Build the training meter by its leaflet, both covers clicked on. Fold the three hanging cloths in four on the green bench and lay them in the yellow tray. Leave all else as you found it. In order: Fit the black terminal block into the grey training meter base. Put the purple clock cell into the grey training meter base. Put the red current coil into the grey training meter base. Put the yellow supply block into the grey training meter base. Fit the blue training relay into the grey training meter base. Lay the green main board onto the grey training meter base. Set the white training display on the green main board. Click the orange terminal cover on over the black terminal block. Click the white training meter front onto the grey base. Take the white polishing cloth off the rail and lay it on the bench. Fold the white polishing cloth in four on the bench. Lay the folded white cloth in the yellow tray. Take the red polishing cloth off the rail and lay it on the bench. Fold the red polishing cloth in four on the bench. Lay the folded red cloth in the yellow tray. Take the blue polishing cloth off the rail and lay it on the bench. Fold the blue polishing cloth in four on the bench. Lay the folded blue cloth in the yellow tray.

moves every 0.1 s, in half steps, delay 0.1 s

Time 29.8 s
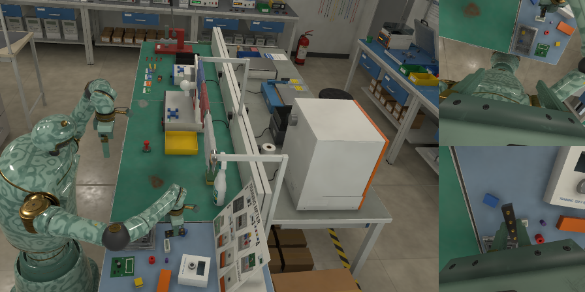C536 R481810514501600500533500406019e437753457 L415718535500600500511500401110e389692597

R443500503498462501500
R445500502498462501500
R445500502500464503500
R445500502501464502500
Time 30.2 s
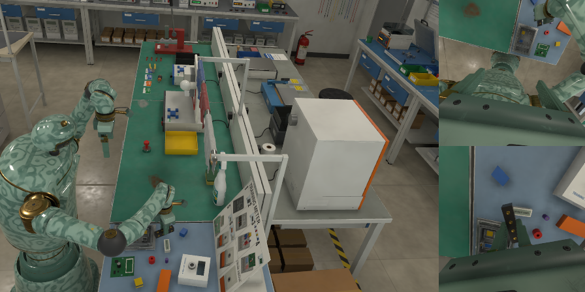C536 R470810515501600500557500418019e435754452 L415718535500600500511500401110e389692597

R445500505500462500500
R445498505500464500500
R445498505498464501500
R445498502498464501500
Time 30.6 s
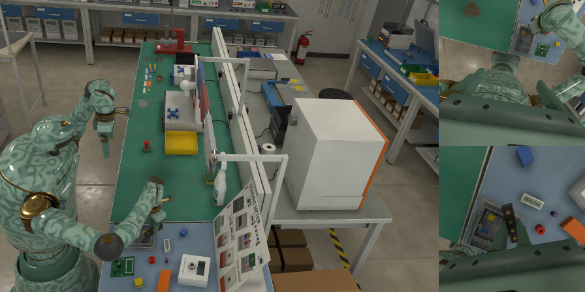C536 R459810516501600501576500435019e433755448 L415718535500600500511500401110e389692597

R445498502500464500500
R445498502500464500500
R445498502498464501500
R446498504498464501500
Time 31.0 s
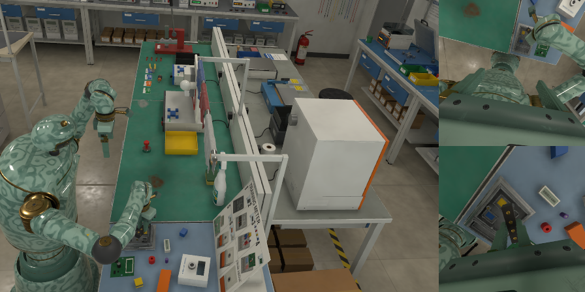C536 R447810516501600500591499458019e432755445 L415718534500600500511500401110e389692597

R446498504500464500500
R445500502500464500500
R443502503500464500500
R442506504498462501500
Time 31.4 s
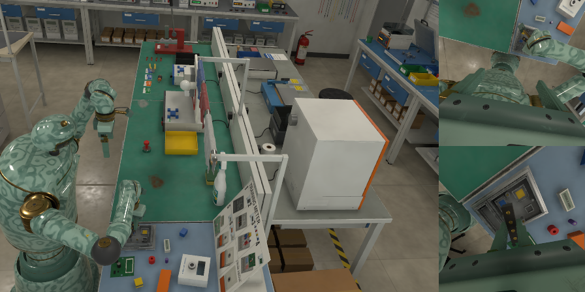C536 R435810517501600500599499487019e432756445 L415718534500600500511500401110e389692597

R442512504498462501500
R443520503500466500500
R460530502501478502500e501534504
R480534502
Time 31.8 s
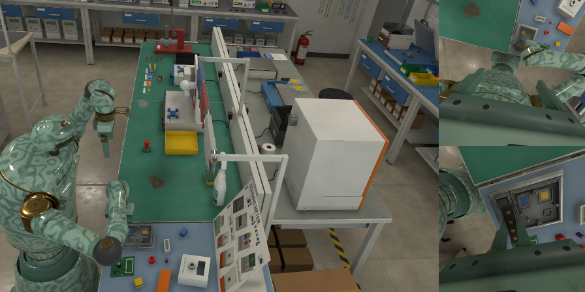C536 R424813518501600500600499509019e432758446 L415718535500600500511500401110e389692597

R494522502500498500500
hold
hold
hold
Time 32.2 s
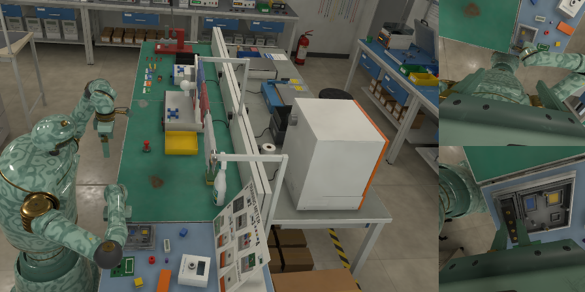C536 R423817518500600500599500511019e432763446 L414718535500600500511500401110e389691597

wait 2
R500502500
R500504500
R498506501
R498506501498500501500
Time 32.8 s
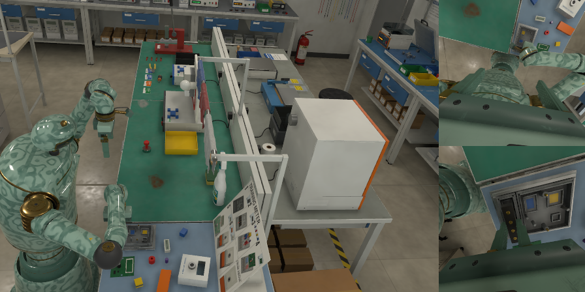C536 R423818518500600500599500511019e432763446 L415718535500600500511500401110e389691597

R498508501
R500508500
R500508500
R500508500
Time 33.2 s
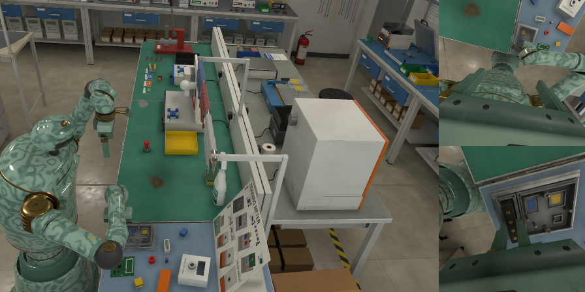C536 R423820518500600500599500511019e432765447 L415718535500600500511500401110e389691597

R500508500
R498506501
R497506500
R497508500
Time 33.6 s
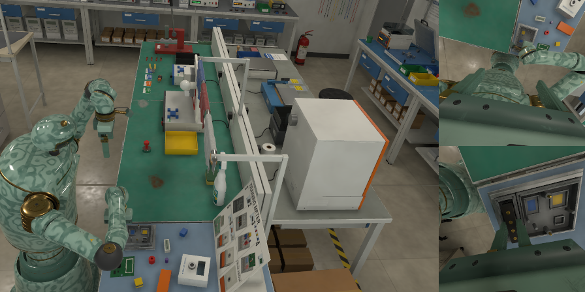C536 R423822518500600500599500511019e432766447 L415718535500600500511500401110e389691597

R500510500
R500508500
R500498500
hold
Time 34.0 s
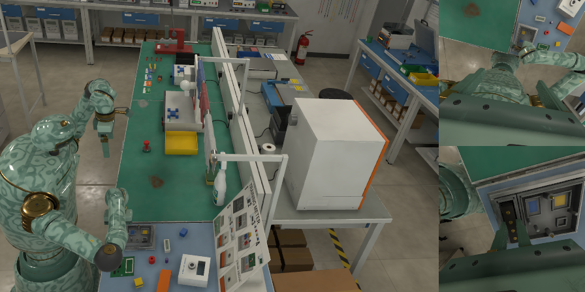C536 R423823518500600500599500511019e432767446 L414718535500600500511500401110e389691597

hold
hold
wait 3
R500502500
R500506500
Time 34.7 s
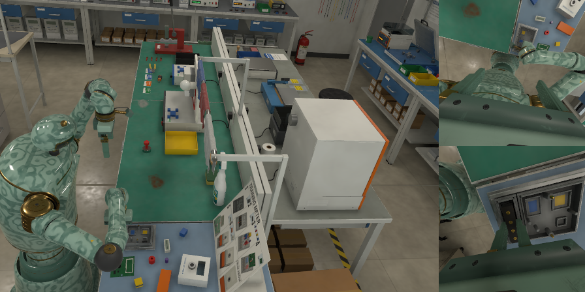C536 R423823518500600500599500511019e432767447 L414718535500600500511500401110e389691597

R499510498
R499512498
R499510498
hold
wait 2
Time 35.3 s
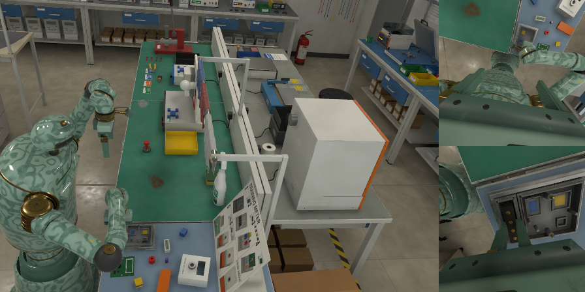C536 R423823518500600500599500511019e432767446 L414718535500600500511500401110e389692597

hold
hold
hold
R500508500
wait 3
R499504498
R499502498500500500510
R499500498500500500508
R498498501500500500503
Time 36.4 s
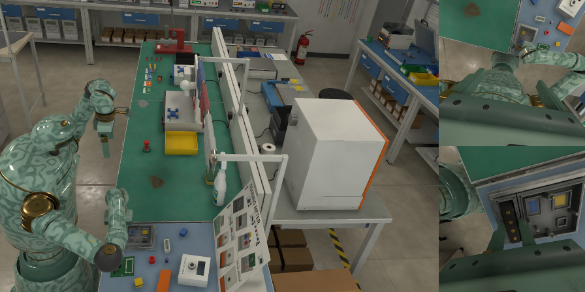C536 R423823518499600500599501511027e432767446 L415718535500600500511500401110e389692597

R498496501
R498494501
hold
hold
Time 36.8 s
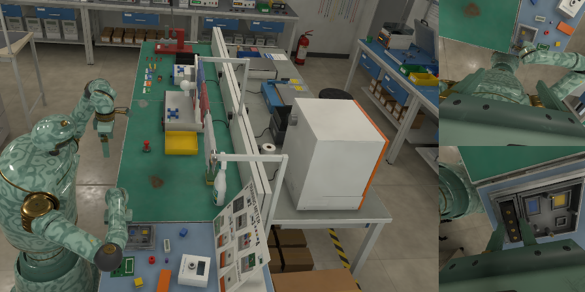C536 R423823518500600500599500511032e432767446 L415718535500600500511500401110e389691597

hold
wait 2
R499478498500502500500
R502456499500506500500
R511450495500516500500
